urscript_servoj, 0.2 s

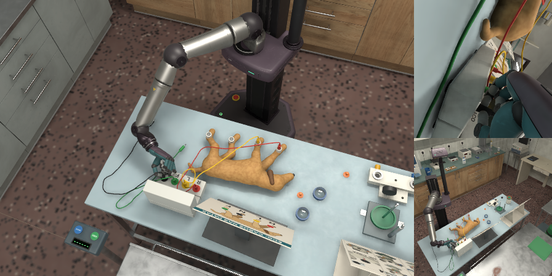R joints 19 82 14 52 -111 -73 -31, 741 77 64, 78 57 -27, -59 81 0, 1, tips 16 35 105, 19 57 108, 6 45 63, -10 43 56, -22 42 51. Torso joints 705. Camera 1026 688 1547, -32 -35 -88, -64 77 -7
servoj([0.3293, 1.4308, 0.2512, 0.9010, -1.9316, -1.2691, -0.5406])
rq_move(253)
set_thumb([0.016, 0.035, 0.105])
set_index([0.019, 0.057, 0.108])
set_middle([0.006, 0.045, 0.063])
set_ring([-0.010, 0.043, 0.056])
set_little([-0.022, 0.042, 0.051])
set_torso([0.705])

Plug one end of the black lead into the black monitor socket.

servoj([0.3308, 1.4292, 0.2523, 0.9042, -1.9304, -1.2696, -0.5437])
rq_move(255)
set_thumb([0.017, 0.038, 0.105])
set_index([0.019, 0.052, 0.106])
set_little([-0.021, 0.041, 0.052])
